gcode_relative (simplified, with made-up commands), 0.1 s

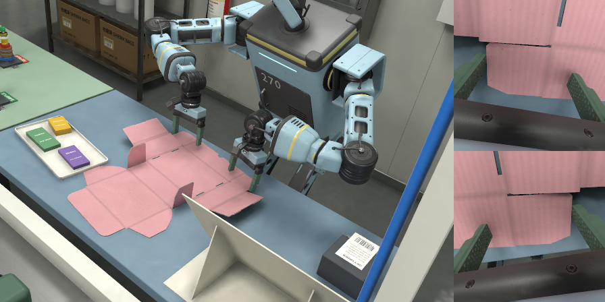R 425 -136 20, 8 7 -99, 13 -99 -6, 101. L 428 148 19, 9 -6 -99, -12 -99 5, 102. Base. Camera 1375 912 933, -62 -55 -56, -72 68 12

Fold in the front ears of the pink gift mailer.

T1 G91 G1 X-0.4 Y0.4 Z1.8 A0.0 B-3.3 C-0.1 S99.6
T2 G91 G1 X-0.5 Y-0.1 Z2.0 A-0.4 B-3.3 C0.2 S100.4
